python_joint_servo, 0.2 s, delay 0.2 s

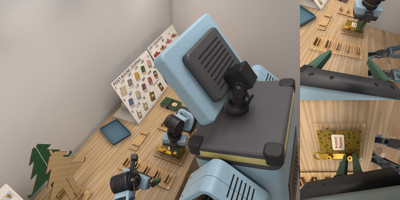R joints 51 28 -58 123 47 -111 148, 330 -115 49, -1 0 -100, -97 -23 1, 15. L joints 46 46 -41 124 -98 71 -36, 366 106 133, 0 -70 -71, -100 0 1, 110. Torso joints 472. Base. Camera 3 605 1056, 41 -66 -64, -88 -47 -7
right.servo_j([0.887, 0.492, -1.012, 2.147, 0.815, -1.945, 2.588])
right.gripper.move(0.015)
left.servo_j([0.800, 0.810, -0.709, 2.166, -1.717, 1.231, -0.626])
left.gripper.move(0.110)
torso.move(0.472)
base.move(0.000, 0.000, 0.000)

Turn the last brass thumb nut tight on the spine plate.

right.servo_j([0.911, 0.502, -1.039, 2.143, 0.832, -1.925, 2.598])
right.gripper.move(0.027)
